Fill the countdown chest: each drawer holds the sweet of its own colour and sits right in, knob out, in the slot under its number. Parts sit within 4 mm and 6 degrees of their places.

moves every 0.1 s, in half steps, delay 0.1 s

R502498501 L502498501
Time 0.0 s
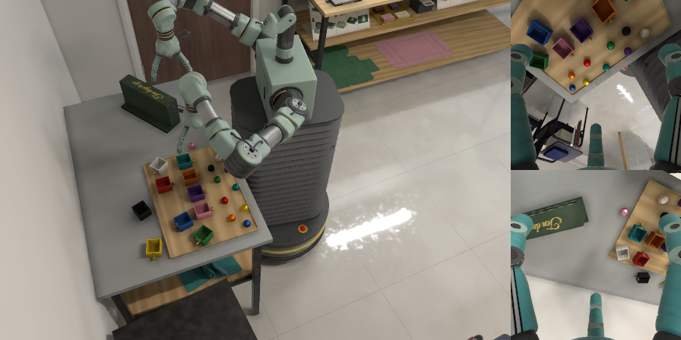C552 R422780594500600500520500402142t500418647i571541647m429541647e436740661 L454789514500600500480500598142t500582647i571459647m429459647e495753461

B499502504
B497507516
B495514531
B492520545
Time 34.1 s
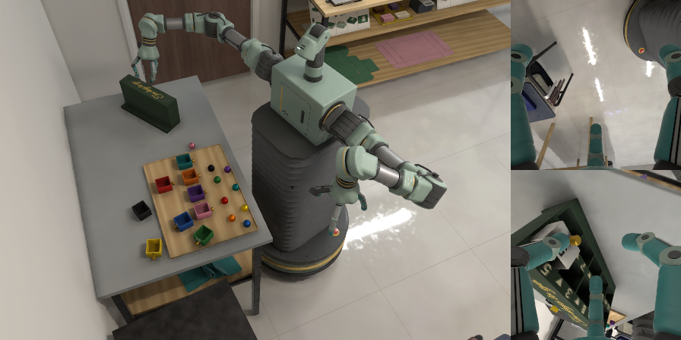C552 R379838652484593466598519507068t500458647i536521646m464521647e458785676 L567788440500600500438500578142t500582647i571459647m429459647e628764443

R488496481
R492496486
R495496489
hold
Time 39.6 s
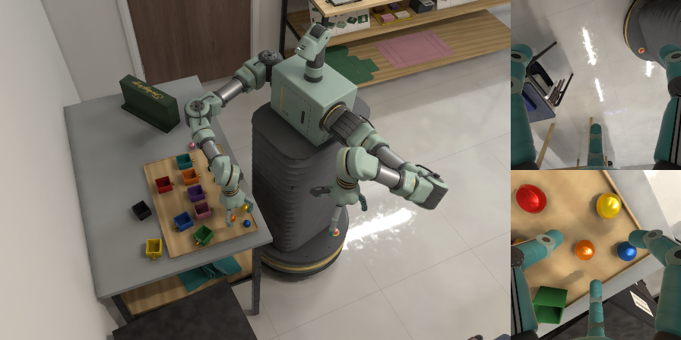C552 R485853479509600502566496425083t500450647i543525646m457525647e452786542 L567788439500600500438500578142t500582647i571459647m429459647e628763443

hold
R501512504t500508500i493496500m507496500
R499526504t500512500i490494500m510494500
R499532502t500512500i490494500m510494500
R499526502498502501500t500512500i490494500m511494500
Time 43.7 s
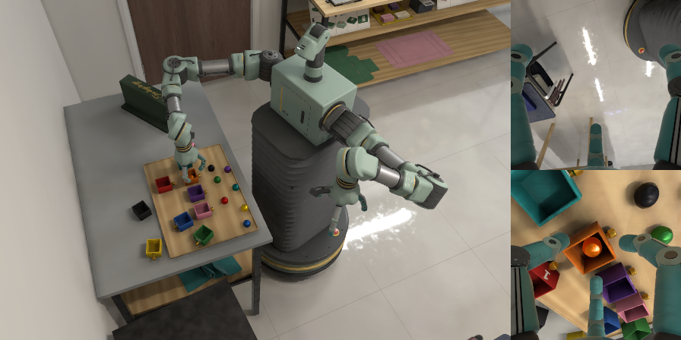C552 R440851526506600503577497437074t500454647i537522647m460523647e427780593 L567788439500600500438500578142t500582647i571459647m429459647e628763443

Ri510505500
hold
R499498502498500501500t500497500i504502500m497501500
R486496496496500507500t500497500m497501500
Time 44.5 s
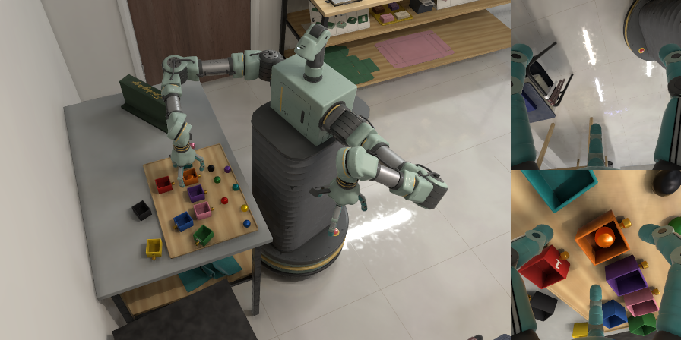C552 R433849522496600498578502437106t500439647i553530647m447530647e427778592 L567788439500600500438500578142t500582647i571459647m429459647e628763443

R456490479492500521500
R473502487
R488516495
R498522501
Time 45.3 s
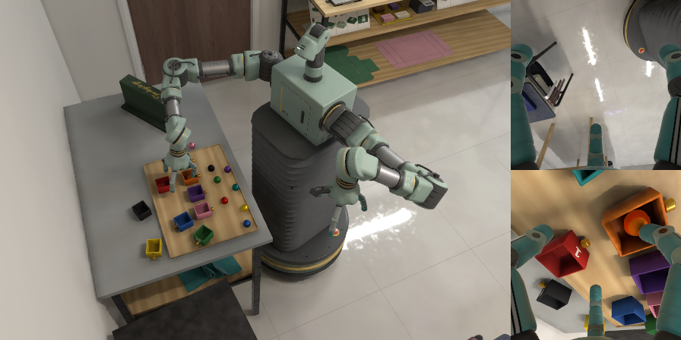C552 R427852519486599495577507437106t500439647i553531647m447530647e427780591 L567788439500600500438500578142t500582647i571459647m429459647e628763443

R493500506
Ri499499500
R499496502
R499486502e501484498
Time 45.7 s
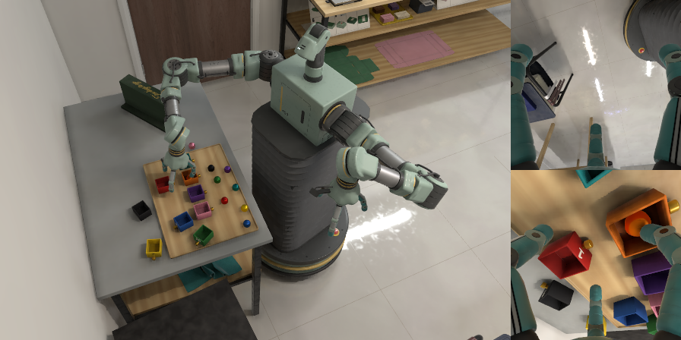C552 R426852519487599495577507437106t500439647i553531646m447530647e427780591 L567788439500600500438500578142t500582647i571459647m429459647e628763443

R501476502e501480498
R512470507
R524474512501500498500
R537486518501500496500
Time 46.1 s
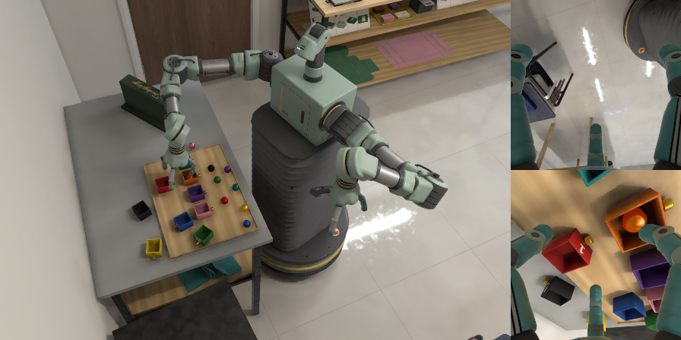C552 R427848520487599495577507437106t500439647i553531647m447530647e427776592 L567788439500600500438500578142t500582647i571459647m429459647e628763443

R544496522502498493500
R553504526502498491500
R556506527504500491500
R557506529504500491500
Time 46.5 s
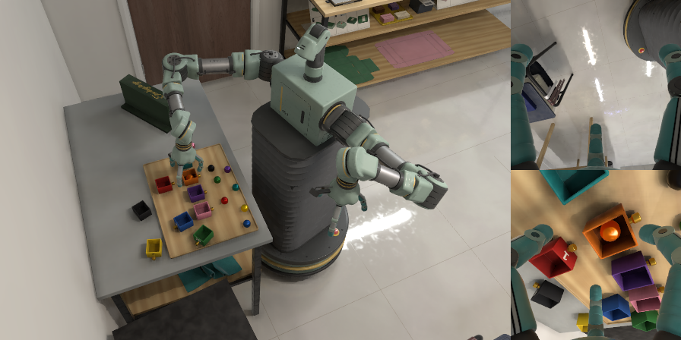C552 R436849524491600496578504437106t500439647i553531647m447530647e427777594 L567788439500600500438500578142t500582647i571459647m429459647e628763443

R553504526504500491500
R546504522
R536502516503498495500
R520500513
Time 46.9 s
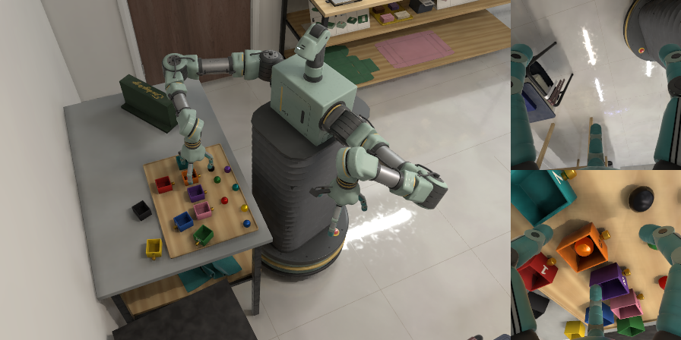C552 R445850528495600498578502438106t500439647i553531647m447530647e426778595 L567788439500600500438500578142t500582647i571459647m429459647e628763443

hold
R503498503499500498500
hold
hold
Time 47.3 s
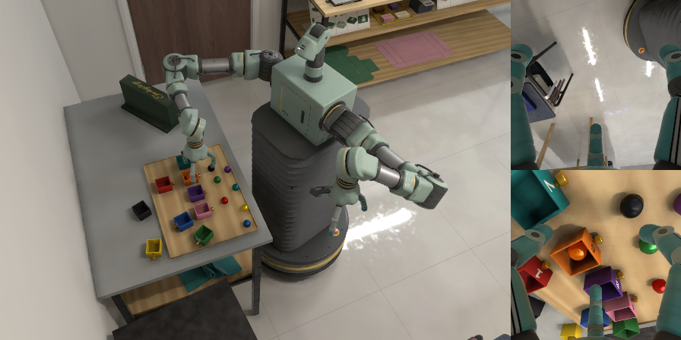C552 R446850528497600498578502438106t500439647i553531647m447530647e426778595 L567788439500600500438500578142t500582647i571459647m429459647e628763443

R501516502496502509500t500504500i496498500m503499500
R501532502494502516500t500512500i490494500m510495500
R503540503493500519500i490494500
R503532503494500516500i490494500m509494500
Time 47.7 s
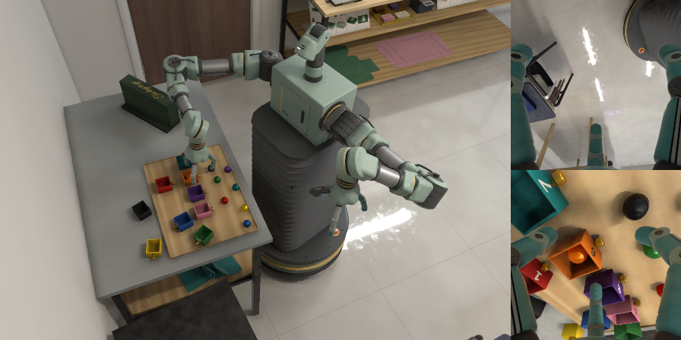C552 R446854528491599496578505437092t500447647i547527647m453528647e426780595 L567788439500600500438500578142t500582647i571459647m429459647e628763443

R502520501495500512500t500504500i490494500m510494500
Rt500503500i490494500m510494500
R501502502t500507500i490494500m511494500
Rt500512500i490494500m511494500
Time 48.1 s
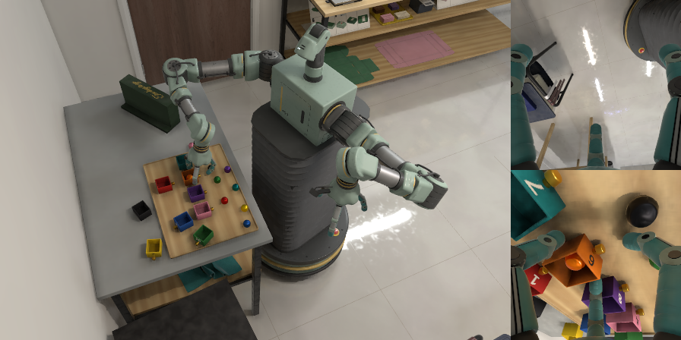C552 R446857528484599494577509437067t500454647i534520647m465520647e427782593 L567788439500600500438500578142t500582647i571459647m429459647e628763443

Rt500512500i490494500m510494500
Rt500513500i496497500m505497500
Rt500502499i499500500m502498499
Rt500504498i497498498m507494497
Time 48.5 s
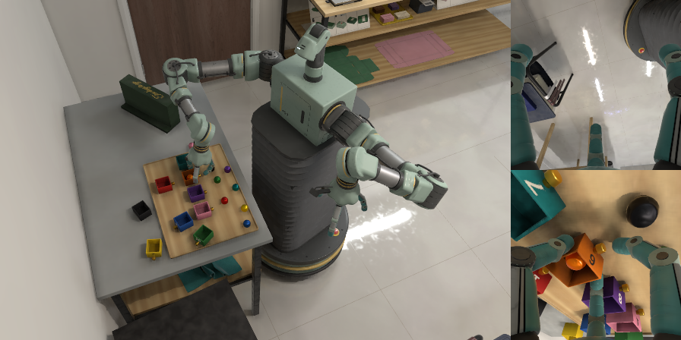C552 R446857528484599494577509437052t500464648i526515647m471519648e427782593 L567788439500600500438500578142t500582647i571459647m429459647e628763443

Rt500506497i493496497m511491495
R501494504m510492496
R500474513t500508498m508492497
R497448526498496501500m506491498
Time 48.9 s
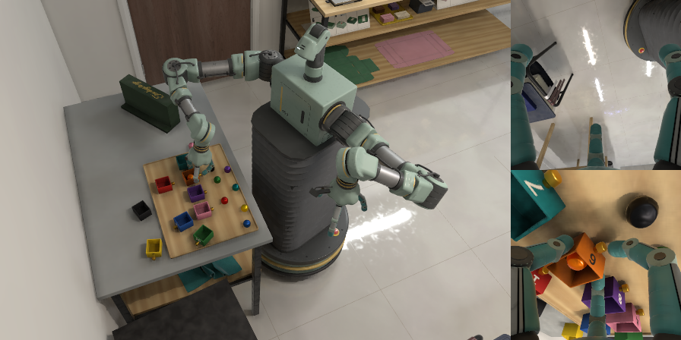C552 R446856528484599494577509437045t500463646i520511644m475519646e426782594 L567788439500600500438500578142t500582647i571459647m429459647e628763443

R492422557499492502500m505490498
R486408587499486502500e502434598
R482402609501484502500
R481402618500482500500
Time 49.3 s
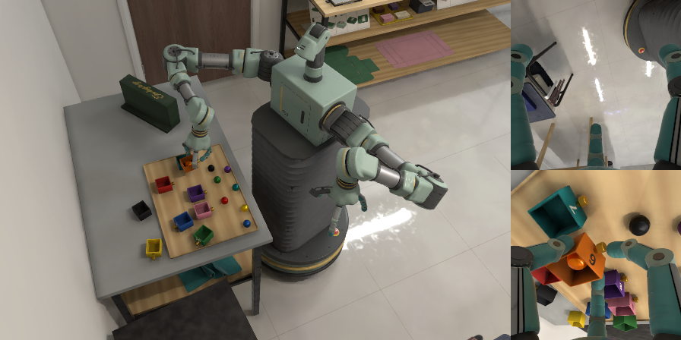C552 R444841541483598492582509443045t500463646i520511644m474518647e427771610 L567788439500600500438500578142t500582647i571459647m429459647e628763443

R482404622500482500500
R482406622500482500500m506489497
R481414627501482502500
R480424631501482502500
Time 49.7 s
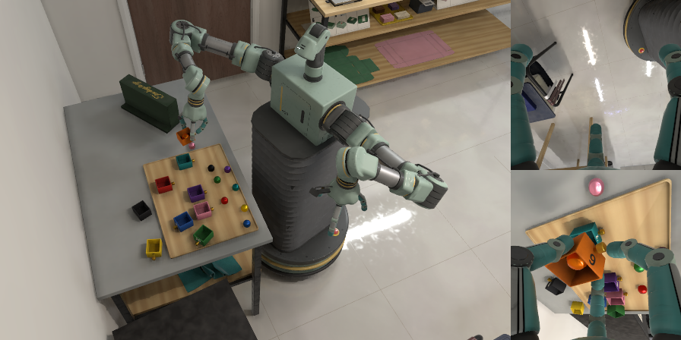C552 R440825563484598489587509452045t500463646i520511644m474518647e433765638 L567788440500600500438500578142t500582647i571459647m429459647e628763443

R479444640501482502500
R476464647500482500500
R476482651500480500500
R474492652500480500500
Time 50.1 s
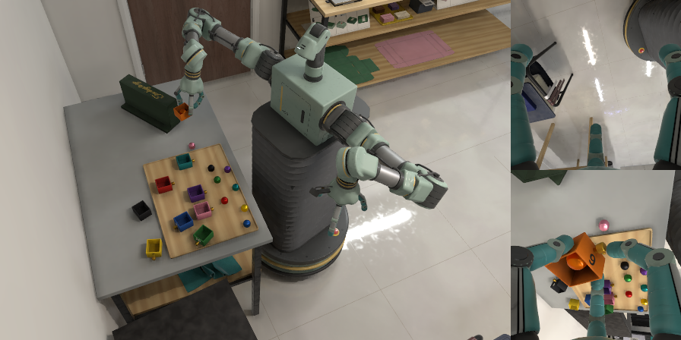C552 R436817589485598486592509463045t500463646i520511644m474518647e448773665 L567788440500600500438500578142t500582647i571459647m429459647e628763443

R474498652501482502500
R474500653501482502500m505489497
R476506653501482502500e601584568
R476514647501480502500e595568553
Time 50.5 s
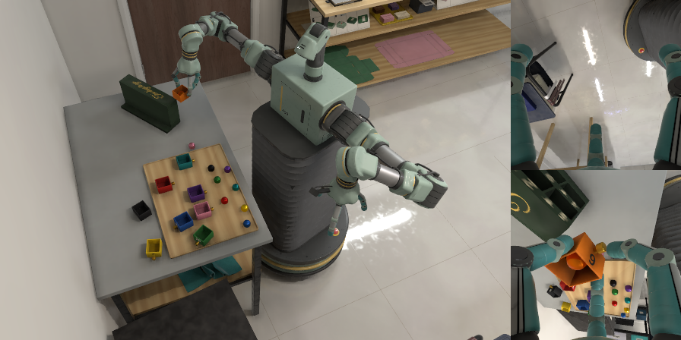C552 R431817616486598483596510474045t500463646i520511644m473517647e467790682 L567788440500600500438500578142t500582647i571459647m429459647e628763443

R481542620501482502500
R484572588501484502500
R485594540501488502500
R481596499501490502500e514532498
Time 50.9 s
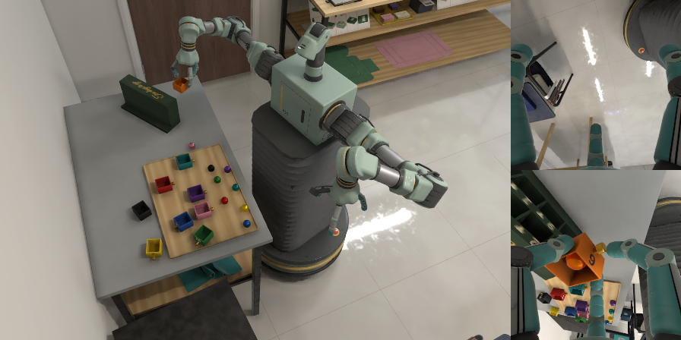C552 R428829632487597481598510484045t500463646i520511644m473517647e481800688 L567788440500600500438500578142t500582647i571459647m429459647e628763443

R474568470e481518487
R474534462e466502483
R481508472e471494488
hold
